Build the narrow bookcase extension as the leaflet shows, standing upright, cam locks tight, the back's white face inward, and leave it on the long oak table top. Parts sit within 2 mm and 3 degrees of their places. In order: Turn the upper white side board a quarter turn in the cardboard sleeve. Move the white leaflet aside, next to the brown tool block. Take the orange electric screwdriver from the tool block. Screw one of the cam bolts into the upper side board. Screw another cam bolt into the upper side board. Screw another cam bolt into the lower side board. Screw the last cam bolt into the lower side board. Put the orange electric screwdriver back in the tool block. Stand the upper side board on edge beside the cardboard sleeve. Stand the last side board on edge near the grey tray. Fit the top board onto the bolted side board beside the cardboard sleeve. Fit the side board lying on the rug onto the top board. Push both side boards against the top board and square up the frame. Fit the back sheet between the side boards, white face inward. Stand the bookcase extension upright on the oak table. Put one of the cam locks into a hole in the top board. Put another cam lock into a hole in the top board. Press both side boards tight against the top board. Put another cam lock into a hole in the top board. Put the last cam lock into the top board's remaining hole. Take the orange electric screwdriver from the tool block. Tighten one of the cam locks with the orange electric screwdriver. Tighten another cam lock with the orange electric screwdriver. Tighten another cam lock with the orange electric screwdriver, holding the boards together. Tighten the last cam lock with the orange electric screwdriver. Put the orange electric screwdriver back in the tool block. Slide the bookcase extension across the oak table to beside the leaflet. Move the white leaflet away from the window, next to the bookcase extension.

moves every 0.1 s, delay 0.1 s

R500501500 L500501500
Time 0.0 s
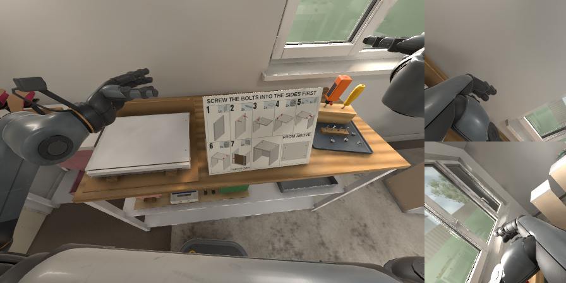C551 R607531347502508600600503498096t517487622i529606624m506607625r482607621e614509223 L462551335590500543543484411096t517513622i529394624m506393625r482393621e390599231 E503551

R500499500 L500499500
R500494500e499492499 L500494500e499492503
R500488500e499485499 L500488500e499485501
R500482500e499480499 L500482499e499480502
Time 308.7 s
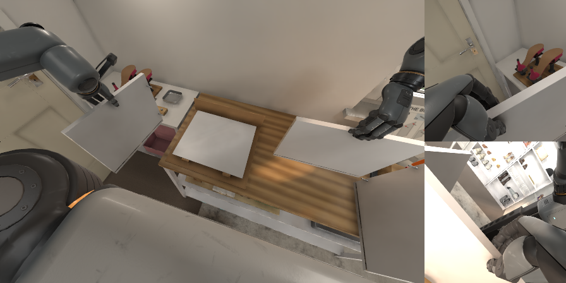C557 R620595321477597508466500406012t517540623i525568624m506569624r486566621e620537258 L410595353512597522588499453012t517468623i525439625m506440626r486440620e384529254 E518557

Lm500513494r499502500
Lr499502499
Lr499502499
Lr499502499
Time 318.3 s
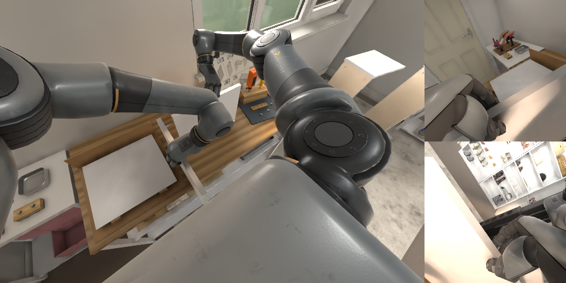C558 R499620382474593475556493417012t518540623i525569624m506569624r486566621e540554344 L473621311482597518585506552012t517468623i525439624m506440626r486440620e444529278 E464558

Lr499502499
R501498498 L501498497r499501500
R500500498 L500500497r499501500
R500501498 L500500498r499501500
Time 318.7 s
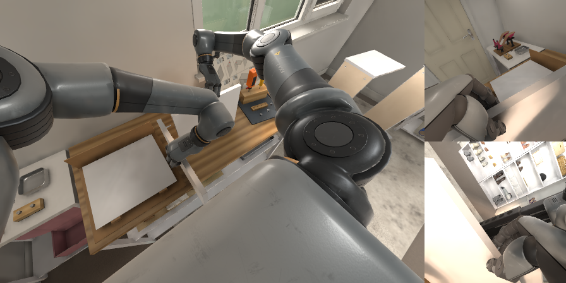C558 R499620382474593475556493417012t517540623i525568624m506569624r486565621e540554344 L473621311482597518585507552012t517468623i525439624m506440626r486440620e444529278 E464558

R501501498 L500499498r499502499
R501502498 L501499497r499502499
R501502498 L501500497r499502499
R501504498 L501500498r499501500
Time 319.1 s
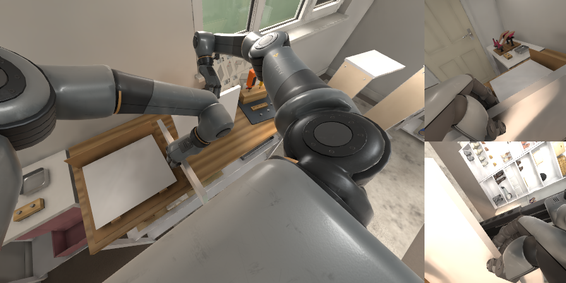C558 R499622382474593475556493417012t517540623i525568624m506569624r486565620e539555344 L472622311482597518585507552012t517468623i525439624m506440626r486440620e444530278 E464558

Rt504530485r500497499 L500500499r499501500
R500502499 L500500500r499501500
L500500500r499502499
Lr499502499
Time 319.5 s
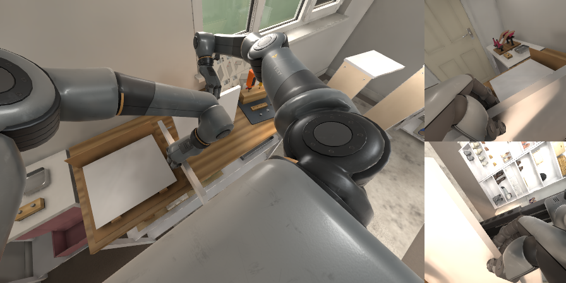C558 R499622383474593475556493417012t517540623i525568624m506569624r486565620e539555345 L472623311482597518585507552012t517468623i525439624m506440626r486439620e444531279 E464558

Li499516494r499502500
Lr499501500
Lr499501500
R499502499t504527487i499482494m500491497r500498500 Lt505469486i499515494m500510495r499502500
R497502499t502521491i500486496m500493498r500499500 L499499501t504475490i500512496m500508497r499501500
R494502497500500499500t502517493i500488497m500494498 L498499503t503479492i500510497m500507497r499500500
R491502496499500499500t502514495i500490498m500495499 L497499504t503482494i500508497r499501500
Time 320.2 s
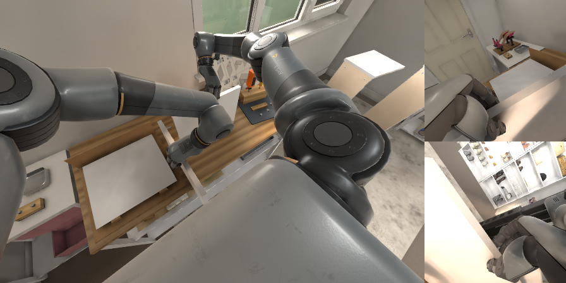C558 R499622383474593475556493417012t517540623i525568624m506569624r486565620e538555345 L472623311482597518585507552012t517468623i525439625m506440626r486440621e444531279 E464558

R491502496t502512496i500491498m500496499r500500501 L496499504t503484495i500507498r499500500
R494502498t501511496i500492498 Lt503486496i500507498r499500500
Rt501510496i500492498 Lt503486496i500506498m500507497r499500500
Rt501509497m500497499 L500500501t502487496m500506497r500501500
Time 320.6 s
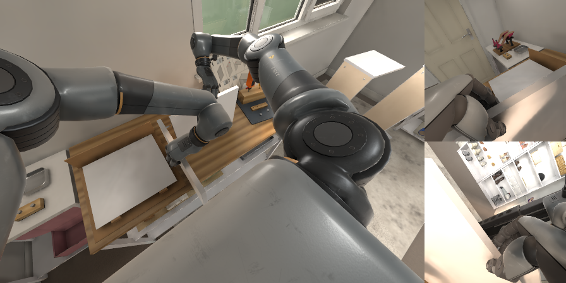C558 R497622382474593474555492417013t517539623i526569624m506570625r486565621e536556345 L471623313482597518585507552013t517469624i525438625m506440626r486439621e444531279 E464558

Ri500493498 Lt502487496i500505498
Rt501508497 Lt502488497
R498502499 Lm500505498
R496502498i500494499
R494502497i500494499 Li500504499
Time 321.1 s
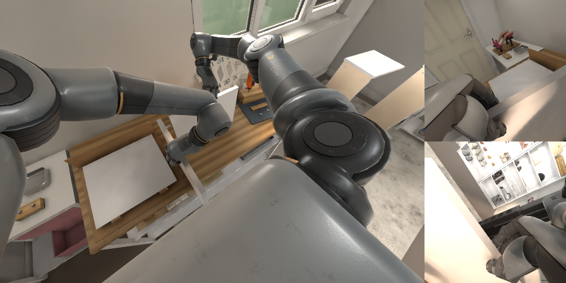C558 R496622382474593474555492417014t517539623i525569624m506569625r486565621e536556345 L471623313482597518585507552014t517469624i525438624m506440626r486440621e444531279 E464558

R493502496i500494499 Li500504499
R494502496i500494499 Li500504499
R494502496t500508498i500494499 Lt501489497
R494502496
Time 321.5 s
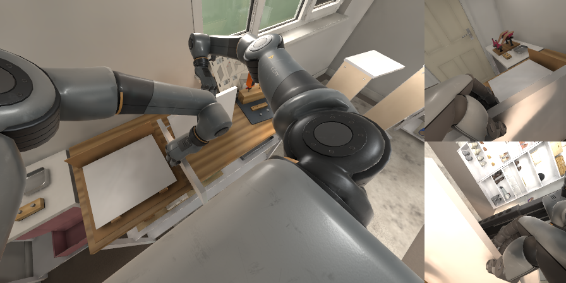C558 R495622381474593474556492417014t517539623i525569624m506569625r486565621e536556345 L471623313482597518585507552014t517469624i525438624m506440626r486440621e444531279 E464558

R494502496
R494502496
R494502497
L499500500
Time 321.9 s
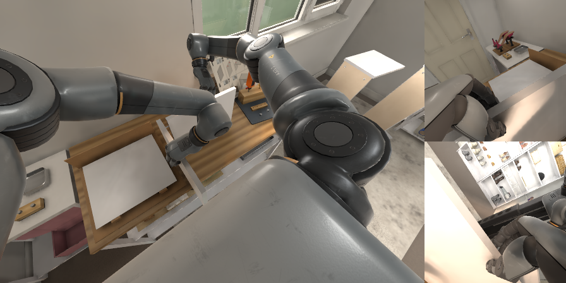C558 R493622380474593474555492417014t517539623i525569625m506569625r486565621e536556345 L471623313481597518585507552014t517469624i525438625m506439626r486440621e444531279 E464558

hold
hold
R494502496t501511496i500492498m500496498
R490502494t503522490i499486496m500493497r500498500
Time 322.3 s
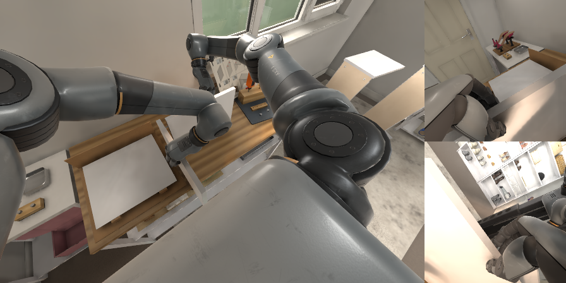C558 R493622379474593474555492417014t517539623i525569625m506569625r486565621e535556345 L471623313481597518585507552014t517469624i525438625m506439626r486440621e444531279 E464558

R488502492t504532484i499481494m500490497r500497499
R487502491i499481494m500490497r500496499
R487502491
R488502491r500497499
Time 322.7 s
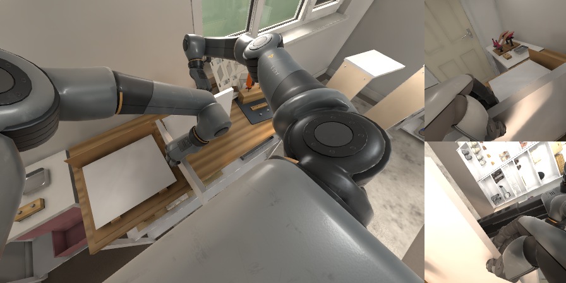C558 R489622377475593474555492417012t518540623i525568624m506569624r486565621e535555344 L471623313481597518585507552014t517469624i525438625m506439626r486440621e444531279 E464558

R491502493
hold
hold
hold
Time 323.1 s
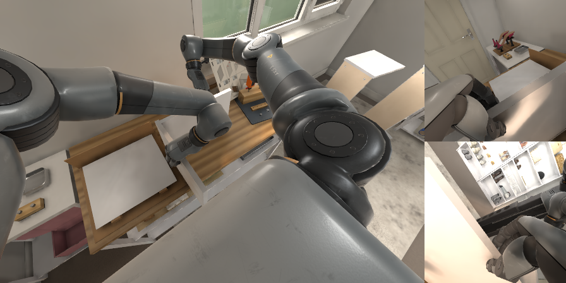C558 R487622376474593474556492417012t517540623i525568624m506569624r486565620e534555344 L471623313481597517585507552014t517468624i525437625m506439626r486440621e444531279 E464558

hold
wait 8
Lr500501500
L499503503t501495498i500503499m500503499
Lt500501500i500499500m500499500r500499500
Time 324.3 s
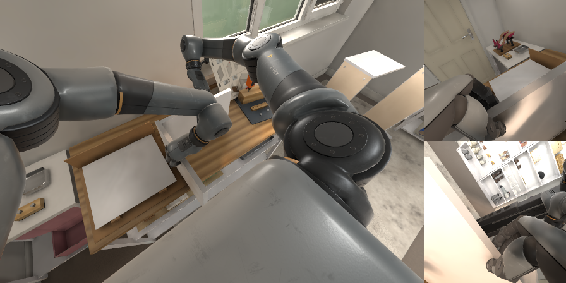C558 R487622376474593474556492417012t517540623i525568624m506569624r486565621e534555345 L471623313481597517585507552014t517468624i525437625m506439626r486440621e444531279 E464558

hold
Lt500502500i500499500m500499500r500498500
Lt500503500i500499500m500499500r500498500
Lt500504500i500498500m500498499r500497500
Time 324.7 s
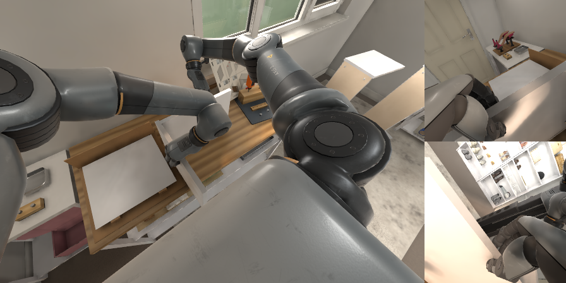C558 R487622376474593474556492417012t517540623i525568624m506569624r486565621e534555344 L471623313481597518585507552017t517469624i525435625m506436626r486438621e444531279 E464558

Rt503531484r500498500 Lt500508500i501492499m500490498r499491500
Lt500512500i501486499m500488498r499489500
Lt500510500i501485499m500487498r499489500
Lt500506500i501493500m500495500
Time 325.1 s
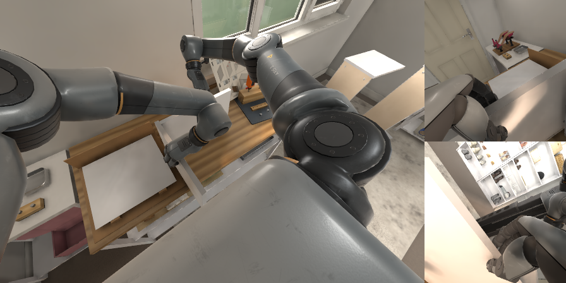C558 R487622376474593474556492417012t517540623i525568624m506569624r486566621e534555344 L471624313481597518585507552033t516477624i526427624m506428625r485430621e444531279 E464558

Li500499500
Li500503501
Li500504501m500503500
hold
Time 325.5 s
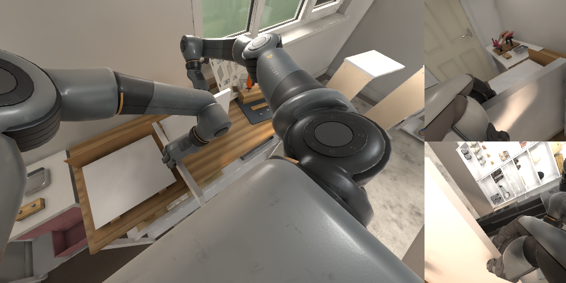C558 R487622376474593474556492417012t517540623i525568624m506569624r486566621e534556344 L471624313482597518585507552046t516483624i527419625m506421625r485423621e444531279 E464558

Li500504500m500503499
Lm500503499
Lm500503499
Li500503499
Lm500503500
Li500503499
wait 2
L499501500
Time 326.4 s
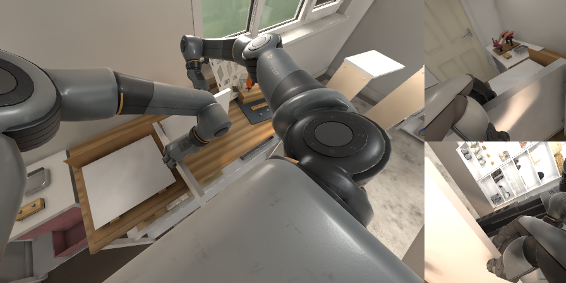C558 R487622376474593474556492417012t516540623i525568624m506569624r486566621e534556344 L471624313482597518585507552042t516483624i526423624m506425625r485423621e444531279 E464558

Li500501500m500501500
L498500500
L496494499
L492485499t501499500r500503500
L490476501501500499500i500502501m500500499r500501500
L487472503502501498500t500497500i500500501m500501500r500503500
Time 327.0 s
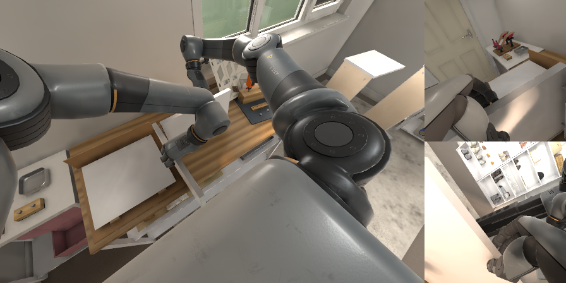C558 R487622376474593473556492417012t516540623i525568624m506569624r486566621e534556344 L469620313482597518585507552042t516483624i526423624m506425625r485424621e442529278 E464558

L478480502505502495500t500497500i500501500m500501500
L470490501509503491500t500492499i500503499m500503500r500505500
L466498500511504489500t500496500i499506500m500504500
L465502499511505489500t500496500m500505500r500505500
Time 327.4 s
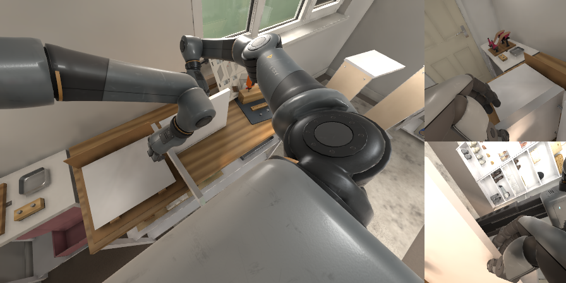C558 R487622376474593473556492417012t516540623i525568624m506569624r486566621e534556344 L461611315490596527587495549037t517479624i526425625m506427624r485427621e430519272 E464558

L467504500511505489500t500497500i500504500m500504500r500504500
L470506501511504489500t500496500i499506500m500505500r500505500
L472512503511504490500t500496500i499506500m500505500
L475518505511504490500t500497500m500505500r500505500
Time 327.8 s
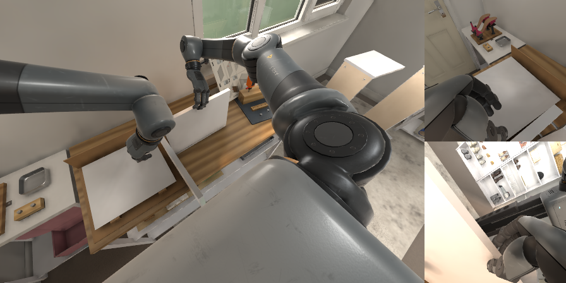C558 R487622376474593473556492417012t516540623i525568624m506569624r486566621e534556345 L448612316508590543587473540027t517474623i526431625m506432624r486432621e411516260 E464558

L480525509511505489500t500497500i500505500m500504500
L484532513511505489500t500496500i499506500m500505500r500505500
L488538516512504489500t500496500m500504500
L490542517512504490500t500496500i499505500m500505500r500505500e488527498
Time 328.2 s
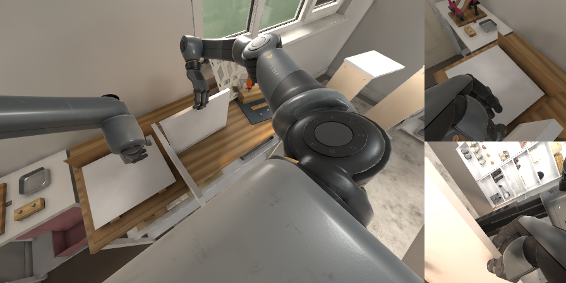C558 R487622376474593474555492417012t516540623i525568624m506569624r486566621e535556345 L439622320526579556584453528017t517471624i525438625m506438624r486437621e400522253 E464558

L491544518511504490500t500496500m500504500e490529499
L492544519511504490500t500496500i500505500m500505500r500506500e491534499
Rt505531484m500490496 L495542518510504491500t500496500i499507499m500505500r500506500e494534500
L499538516508503493500t500496500m500505500r501506500
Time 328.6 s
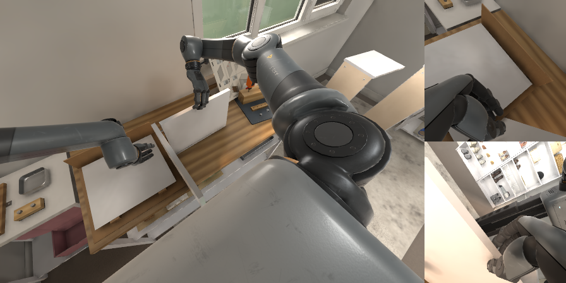C558 R487622376474593474555492417012t516540623i525568624m506569624r486566621e534556345 L435640328540563566576437513007t517466624i524443625m506443625r487443621e395536252 E464558

L505530513505501496500t500496500m500504500
L510522511502500498500t500495500i500501500
L511516509t500495500
L509513507500500500500t500497499i500501500m500501500
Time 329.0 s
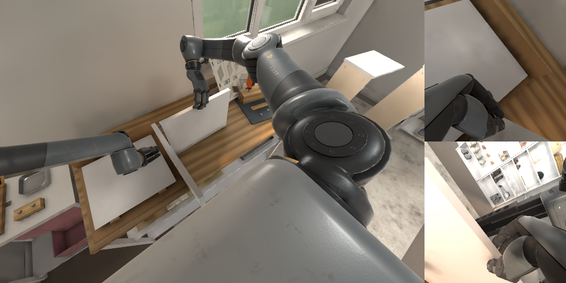C558 R487622376474593474556492417012t516540623i525568624m506569624r486566621e535556345 L437652334547554570572430506000t517462624i524448624m506448625r487448621e396549254 E464558

L504508504t500494498i500505499m500502499
L501503501t501490496i499507497m500503498
Lt500496499i500503499m500501500
Lt501497499m500501500
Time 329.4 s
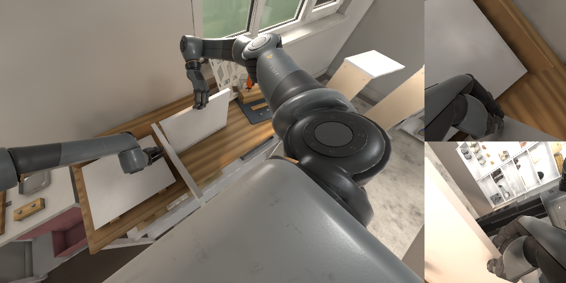C558 R487622376474593474555492417012t516540623i525568624m506569624r486566621e535556345 L439655336547554570571430506000t516459623i524449625m506450624r487449621e398552256 E464558

hold
Li500503499
L500502501
L500502502
L500502502
Rt506531484
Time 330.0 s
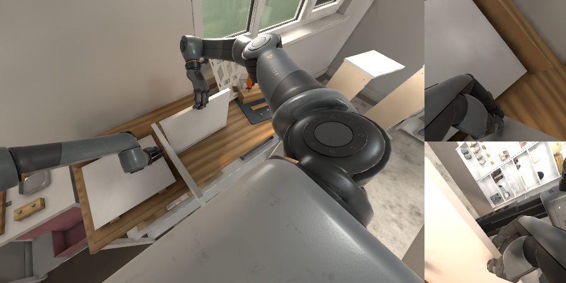C558 R487622376474593474555492417012t516540623i525568624m506569624r486566621e535556345 L439656336547554570572430506000t517460623i524448625m506450624r487449621e398552257 E464558

hold
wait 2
L502501501
L503501502
L504501503
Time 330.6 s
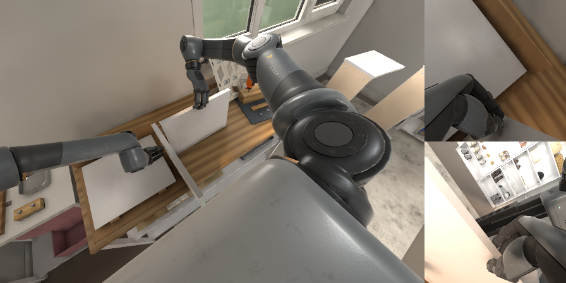C558 R487622376474593474556492417012t517540623i525568624m506569624r486566621e535556345 L440656337547554570572430506000t517459623i524448625m506450625r487449621e398553257 E464558

L505501504
L505501504t501495498i500504498m500501499
L506502504t501492497i499507497m500502498
L506502504
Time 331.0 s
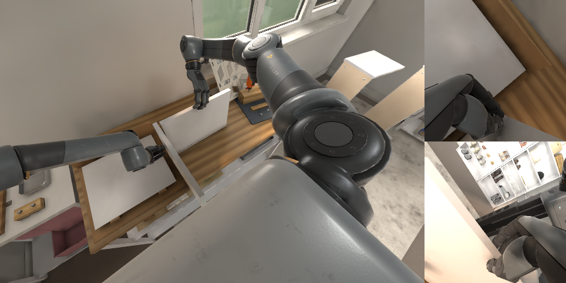C558 R487622376474593474556492417012t517540623i525568624m506569624r486566621e535556345 L441656338547554570572430506000t517458622i524448625m506449624r487449621e399553258 E464558

L506502505i499507498m500503499
L507501505i499506498
L507501505t501495498m500503499
L508501505
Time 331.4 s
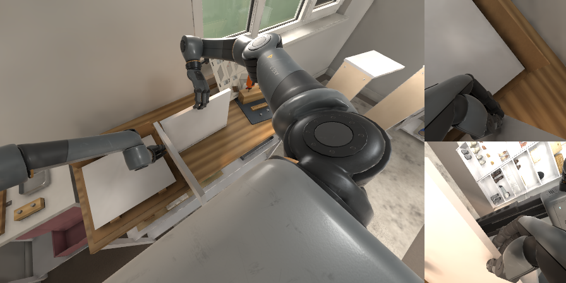C558 R487622376475593474556492417012t517540623i525568624m506569624r486566621e535556345 L442656339546554570572431506000t517456622i524447625m506449625r487449621e400554259 E464558

L508501505
L508502506t500497498i499506498
L509502506e506498506
L509502506m500503499e506497506
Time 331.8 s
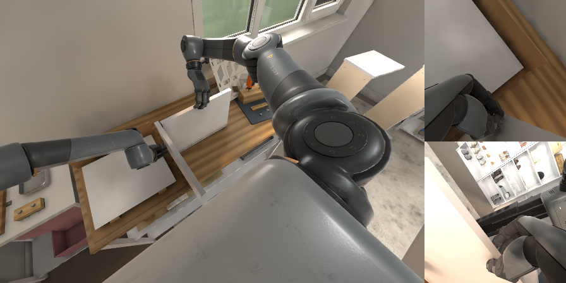C558 R488622376475593474556492417012t517540623i525568624m506569624r486566621e535556345 L443656340546554570572431507000t517455621i524446625m506449624r487449621e400554259 E464558

L508502506t500498499
L507502505i500506498
L506501504t501500500i499507498r500504500
R499499501500500500500 L499501500500500500500t500502501i500506498
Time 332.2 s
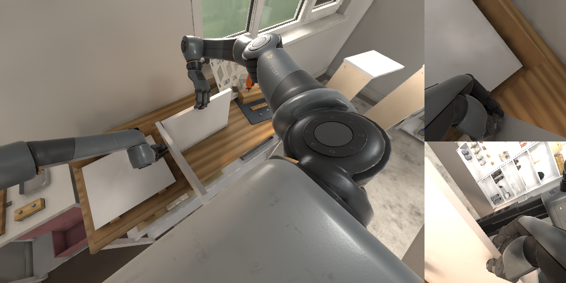C558 R488622376475593474556492417012t517540623i525568624m506569624r486566621e534556345 L444656340546555570572431507000t516453620i524446626m506449625r487449621e401554261 E464558

hold
Lt501500501m500502499r500497499
Lt501498500i500506498m500502499
R498500499 Lt501496500
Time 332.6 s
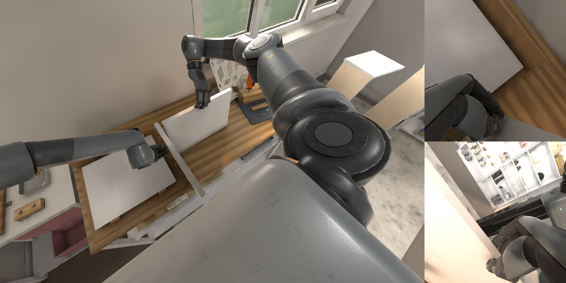C558 R489622376475593474556492418012t517540623i525568624m506569624r486566621e535555345 L444656340546555570572431507000t516455621i524447625m506449625r487451621e402554260 E464558

Lt501495499i499507497
Lt501496499
Lt500502500i500504498m500501499
Lt500503501i500503499
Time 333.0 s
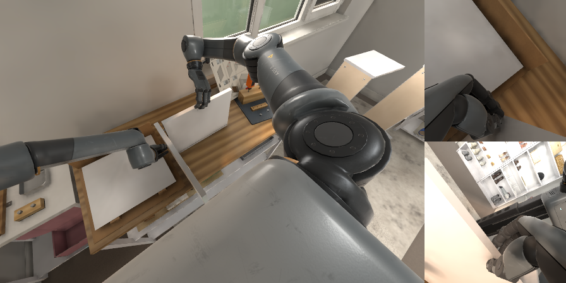C558 R489622376475593474556492418012t517540623i525568624m506569624r486566621e535555344 L444656340546555570572431507000t516454621i524446625m506449625r487448620e401554260 E464558

Lt500503501
Lt500503501m500501500
Lt501499499i500506498m500502499
Lt501496499i499507498m500503499
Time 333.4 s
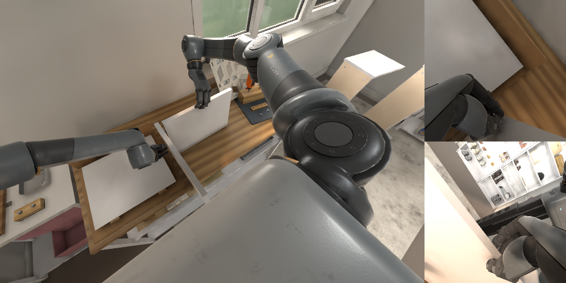C558 R489622376475593474556492418012t517540623i525568624m506569624r486566621e535555344 L444656340546555570572431507000t516455621i524446625m506448625r487448620e401554260 E464558

Lt501498499i500506498m500502499
Lt500503501i500502499m500501500
Lt500504501i500502499m500500499
hold
L499496499501501499500t500501500i500503499m500501499
L497488497t500498499i500505498m500502499
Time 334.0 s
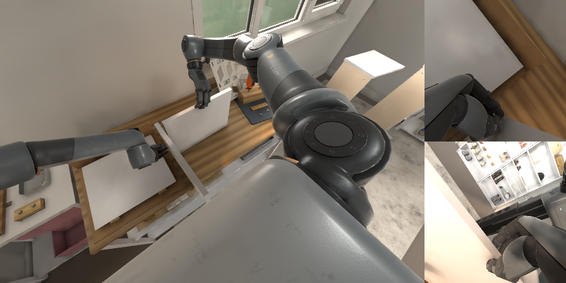C558 R489622376475593474556492418012t517540623i525568624m506569624r486566621e535555344 L444656340546555570572431507000t516456621i524446625m506448624r487448620e401554260 E464558

L495481496t500501500i500504499m500501500
L495476496t500503501i500502500
L497473498i500501500
L499473499
